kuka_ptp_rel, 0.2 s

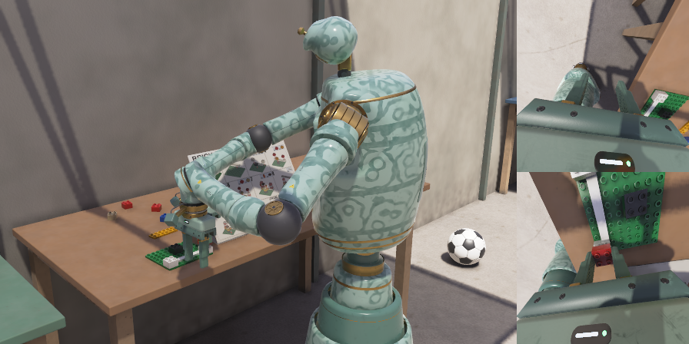R joints 73 -4 -88 65 98 -101 46, 475 66 55, -1 0 -100, 81 -59 -1, 31. L joints 39 57 -39 114 106 -123 -42, 420 326 111, 0 1 -100, 81 -58 0, 51. Torso joints 317. Base. Camera 47 1506 692, 17 -95 -28, -98 -17 -1

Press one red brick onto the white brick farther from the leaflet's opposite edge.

R: PTP_REL {A1 -0.27, A2 -0.26, A3 -0.01, A4 -0.72, A5 -0.37, A6 0.36, A7 -0.55}
R: GRIP(21.5)
L: PTP_REL {A1 -0.04, A2 0.00, A3 0.04, A4 -0.07, A5 -0.03, A6 0.05, A7 -0.11}
